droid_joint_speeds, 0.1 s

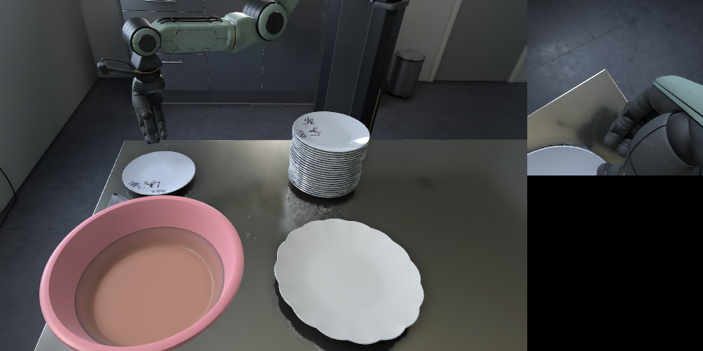R joints 15 35 61 -6 -97 99, 691 -154 61, 22 47 -86, -36 -78 -52, 20, tips 20 36 148, 27 76 150, 5 76 150, -16 76 146. Torso joints 718. Camera 1121 595 592, -61 -49 -62, -66 75 4

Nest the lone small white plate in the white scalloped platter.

[-0.01, 0.03, -0.10, 0.00, 0.06, 0.02, 0.82, 0.000, 0.000, 0.000, 0.000, 0.000, 0.000, 0.000, 0.000, 0.000, 0.000, 0.000, 0.000, 0.000]
